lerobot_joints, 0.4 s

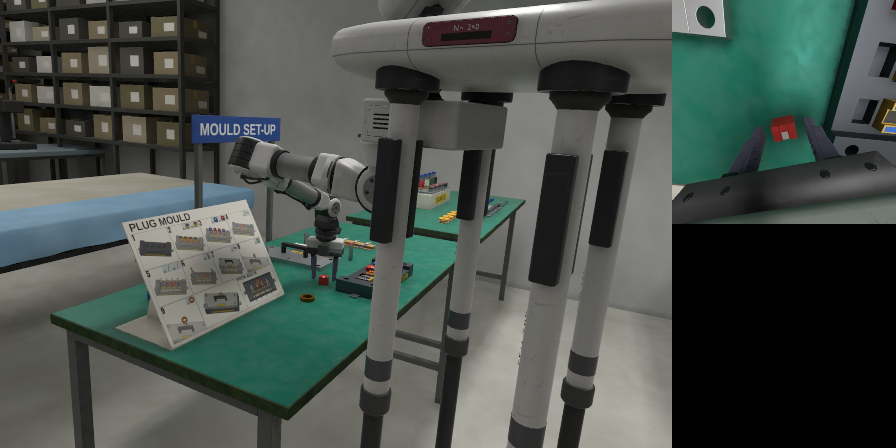R joints -17 97 115 109 92 64 147, 623 -251 29, 0 0 -100, -85 -52 0, 54. Torso joints 682. Base. Camera -334 827 523, 63 -74 -22, -75 -66 6
{"j1.pos": -16.9, "j2.pos": 96.8, "j3.pos": 115.0, "j4.pos": 109.1, "j5.pos": 91.6, "j6.pos": 64.1, "j7.pos": 147.5, "grip.pos": 49, "t1.pos": 681.8, "forward.pos": 0.0, "left.pos": 0.0, "turn_left.pos": 0.0}

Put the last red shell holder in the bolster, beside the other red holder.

{"j1.pos": -16.9, "j2.pos": 96.8, "j3.pos": 115.0, "j4.pos": 109.1, "j5.pos": 91.6, "j6.pos": 64.1, "j7.pos": 147.4, "grip.pos": 13, "t1.pos": 681.8, "forward.pos": 0.0, "left.pos": 0.0, "turn_left.pos": 0.0}
